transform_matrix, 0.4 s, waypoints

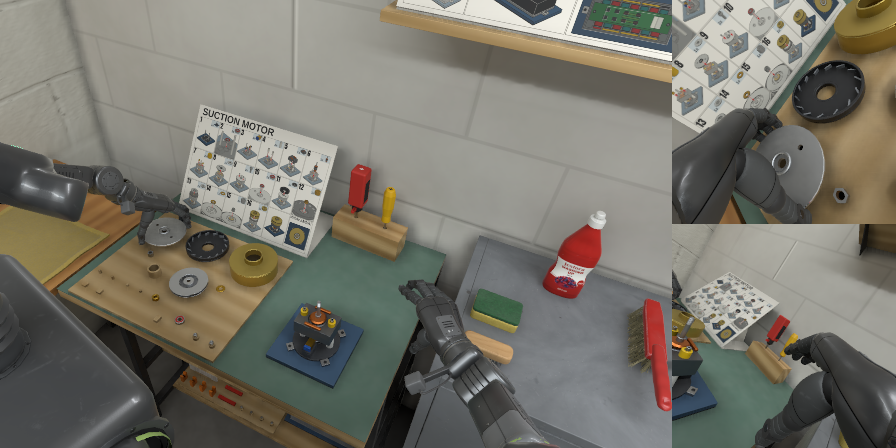R 558 -182 152, 33 56 -76, 49 59 64, 96, tips 15 -12 123, 21 106 124, 4 106 125, -13 107 122, -28 104 102. L 473 495 28, 0 -5 -100, -97 25 -1, 96, tips 13 15 121, 22 -108 121, 3 -108 122, -13 -102 120, -29 -106 101. Base. Camera -17 -388 868, 63 44 -64, 62 -79 7
right matrix: -0.805 0.492 0.333 0.558 0.589 0.587 0.556 -0.182 0.078 0.643 -0.762 0.152; gripper: 0.096; thumb: 0.015 -0.012 0.123; index: 0.021 0.106 0.124; middle: 0.004 0.106 0.125; ring: -0.013 0.107 0.122; little: -0.028 0.104 0.102
left matrix: -0.251 -0.968 0.000 0.473 -0.967 0.251 -0.046 0.495 0.045 -0.012 -0.999 0.028; gripper: 0.096; thumb: 0.013 0.015 0.121; index: 0.022 -0.108 0.121; middle: 0.003 -0.108 0.122; ring: -0.013 -0.102 0.120; little: -0.029 -0.106 0.101
base: 0.000 0.000 0.000

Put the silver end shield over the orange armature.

right matrix: -0.803 0.494 0.334 0.558 0.590 0.584 0.557 -0.182 0.080 0.644 -0.761 0.152
left matrix: -0.249 -0.969 0.004 0.473 -0.968 0.248 -0.045 0.494 0.043 -0.015 -0.999 0.042; gripper: 0.092; thumb: 0.011 0.011 0.121; index: 0.022 -0.107 0.121; middle: 0.003 -0.106 0.122; ring: -0.013 -0.100 0.121; little: -0.029 -0.108 0.100
base: -0.001 0.000 0.000
